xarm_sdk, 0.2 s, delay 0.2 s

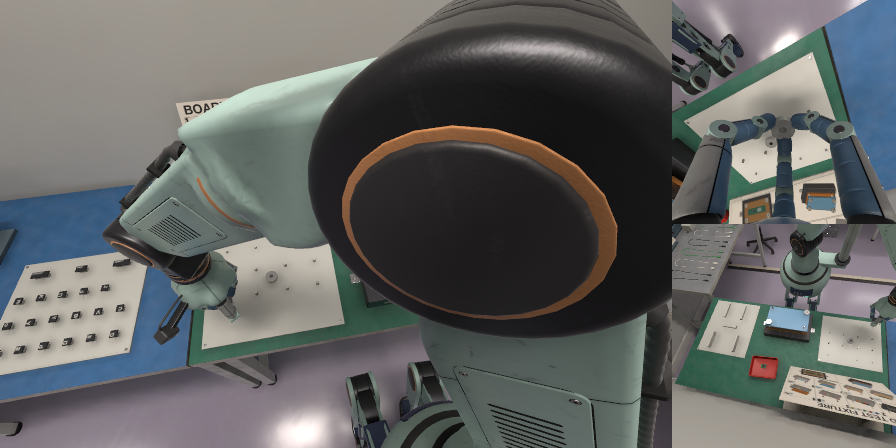R 268 371 110, 0 0 -100, 84 55 0, 20, tips 0 -19 146, 15 9 146, -15 9 145. Base. Head -10 56. Camera 50 198 643, 55 -10 -83, -17 -98 0
arm.set_servo_cartesian([267.8, 371.2, 110.5, -179.9, 0.0, 123.2])
arm.set_gripper_position(120)
arm.move_thumb(0.0, -19.0, 145.5)
arm.move_index(15.2, 8.6, 145.6)
arm.move_middle(-14.9, 9.4, 144.9)
base.move(0.0, 0.0, 0.0)
head.move(-10.0, 55.9)

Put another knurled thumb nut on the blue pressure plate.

arm.set_servo_cartesian([296.8, 271.2, 149.2, -179.7, -0.1, 165.9])
arm.set_gripper_position(30)
arm.move_thumb(0.0, 0.0, 135.5)
arm.move_index(-7.4, -5.9, 131.1)
arm.move_middle(7.3, -3.9, 131.0)
base.move(-0.1, 0.0, 0.0)
